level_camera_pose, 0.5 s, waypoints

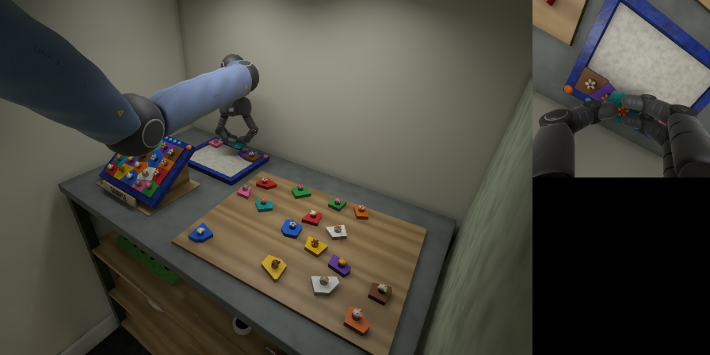R -97 499 1020, 1 100 0, -99 1 13, 4, tips 0 -16 159, 15 10 160, -15 12 160. Base. Camera 563, 1 54 84, 100 -2 0
R476625505501600500401501513004t500500500i500500500m500500500 B500500500

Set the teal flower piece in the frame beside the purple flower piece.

R471627510500600500400500495000t500502499i500499499m500497499
